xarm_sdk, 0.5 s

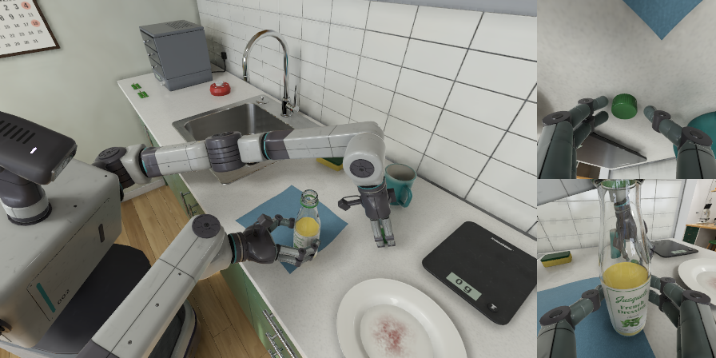R 713 111 74, 81 52 -26, 54 -84 0, 50, tips 0 -34 145, 12 33 146, -12 33 146. L 907 194 23, 38 0 -93, 0 100 0, 48, tips 0 32 145, 12 -32 146, -12 -32 146. Camera 720 -263 560, -17 74 -65, 98 19 -4
right.set_servo_cartesian([713.2, 111.5, 74.1, -179.4, -74.8, 32.3])
right.set_gripper_position(336)
right.move_thumb(0.0, -33.6, 145.0)
right.move_index(11.5, 33.4, 146.5)
right.move_middle(-11.5, 33.3, 146.5)
left.set_servo_cartesian([906.6, 194.2, 23.4, -179.9, 22.1, 180.0])
left.set_gripper_position(321)
left.move_thumb(0.0, 32.4, 144.9)
left.move_index(11.5, -32.4, 146.1)
left.move_middle(-11.5, -32.3, 146.2)

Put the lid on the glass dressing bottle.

right.set_servo_cartesian([713.2, 111.3, 74.6, -179.5, -74.8, 32.4])
right.set_gripper_position(238)
right.move_thumb(0.0, -8.8, 137.4)
right.move_index(11.5, 12.6, 141.5)
right.move_middle(-11.5, 12.4, 141.5)
left.set_servo_cartesian([906.7, 195.0, 20.5, -179.9, 22.1, 180.0])
left.set_gripper_position(352)
left.move_thumb(0.0, 35.4, 145.0)
left.move_index(11.5, -34.6, 147.0)
left.move_middle(-11.5, -34.3, 146.2)
